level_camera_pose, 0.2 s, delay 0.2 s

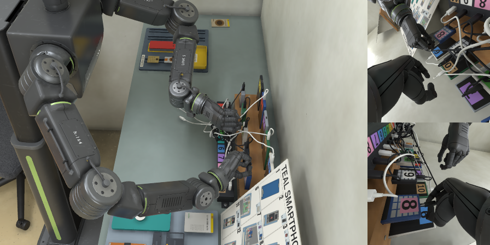R 199 976 799, 90 40 17, 7 -52 85, 0, tips 7 33 89, 16 45 93, 6 38 52, -8 36 46, -18 35 42. L 175 914 921, 98 14 13, -13 0 99, 6, tips 14 -26 90, 15 -53 92, 5 -37 62, -9 -34 55, -18 -32 50. Base. Camera 1109, 0 71 71, 100 0 0
R550744450590540517507448585000t500500500i500500500m500500500r500500500l500500500 L544728480598514513487500599006t500500500i500500500m500500500r500500500l500500500 B500500500

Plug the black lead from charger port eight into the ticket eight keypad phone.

R550745449589541520508443582000t508508497i502488491r499500500 L544729480598514513487500599006i500500499r500500499l501500499
